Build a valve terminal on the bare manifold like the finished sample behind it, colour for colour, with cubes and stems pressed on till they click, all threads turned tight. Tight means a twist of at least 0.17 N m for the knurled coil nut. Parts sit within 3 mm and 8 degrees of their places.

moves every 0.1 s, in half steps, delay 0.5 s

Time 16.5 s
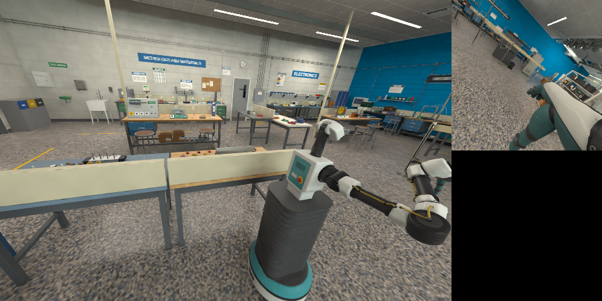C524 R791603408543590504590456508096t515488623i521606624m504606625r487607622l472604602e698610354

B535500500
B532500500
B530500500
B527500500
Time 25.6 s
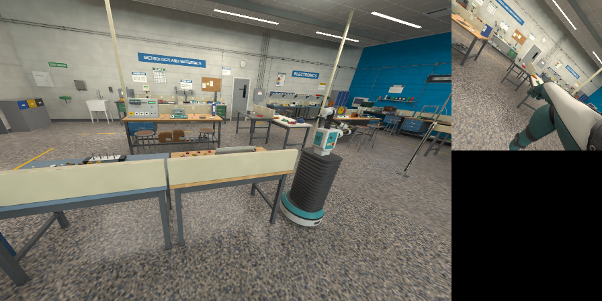C524 R846603817492590543484456588096t515488623i521606624m504606625r487607622l472604602e908610730

B541493510
B544492510
B546492510
B549491511
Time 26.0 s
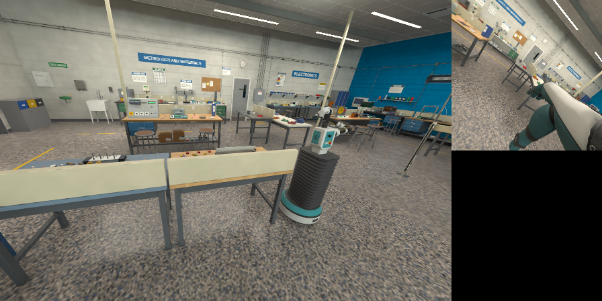C524 R842603829492590543483456588096t515488623i521606624m504606625r487607622l472604602e905611742

B551491512
B552490512
B554490512
B554490512
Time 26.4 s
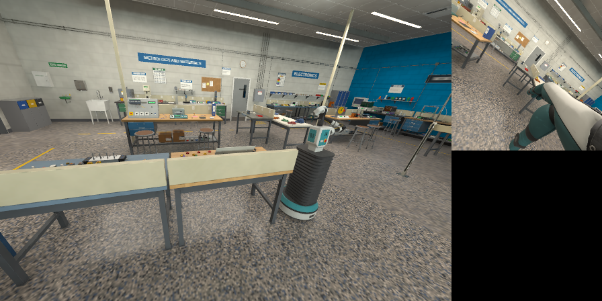C524 R834603848490590543480456588096t515488623i521606624m504606625r487607622l472604602e900610763

B554491512
B554490512
B553490512
B552491512
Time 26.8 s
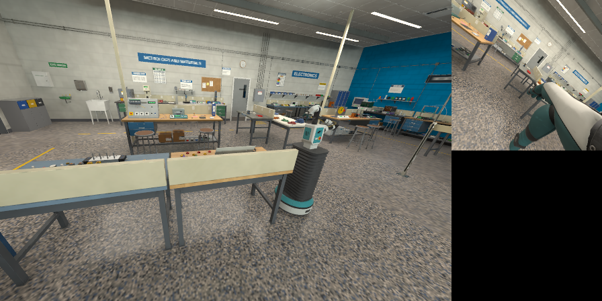C524 R825603868489590542478456587096t515488623i521606624m504606625r487607622l472604602e892610789

B550491511
B549491511
B546492511
B543492510
